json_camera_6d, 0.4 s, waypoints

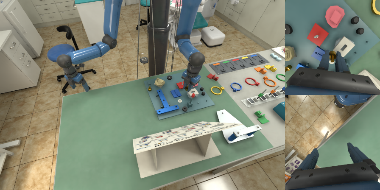R -420 -47 944, 4 62 79, 96 20 -21, 94. L 288 -45 896, 3 62 78, 68 56 -47, 23. Base. Camera 761, -4 -62 -79
{"right": {"position": [-0.420, -0.047, 0.944], "rotation": [0.288, -0.760, 0.583, 0.957, 0.202, -0.209], "gripper": 0.094}, "left": {"position": [0.288, -0.045, 0.896], "rotation": [0.735, -0.546, 0.402, 0.677, 0.565, -0.472], "gripper": 0.023}, "base": [0.000, 0.000, 0.000]}

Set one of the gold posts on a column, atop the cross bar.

{"right": {"position": [-0.420, -0.047, 0.944], "rotation": [0.288, -0.760, 0.583, 0.957, 0.202, -0.209], "gripper": 0.094}, "left": {"position": [0.359, 0.010, 0.817], "rotation": [0.258, -0.765, 0.590, 0.966, 0.181, -0.186], "gripper": 0.019}, "base": [0.000, 0.000, 0.000]}
